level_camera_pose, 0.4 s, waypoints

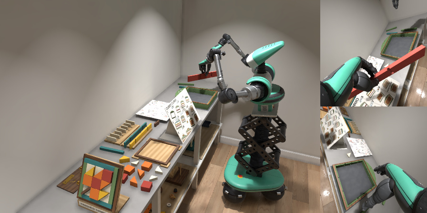R 507 681 2443, 1 100 0, -98 1 -17, 96, tips 15 -12 123, 21 106 124, 4 106 125, -13 107 122, -28 104 102. L 349 670 1976, 0 100 0, 51 0 -86, 7, tips 15 -35 124, 24 -57 126, 7 -57 126, -10 -43 56, -22 -42 51. Base. Camera 1089, 0 43 90, 100 0 0
R627670861501600500402501483096t500500500i500500500m500500500r500500500l500500500 L587668744500600500551500414007t500500500i500500500m500500500r500500500l500500500 B500500500

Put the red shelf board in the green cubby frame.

R627670860 L587668744500600500551500414000t501491497i499504499m500504498 B484440500
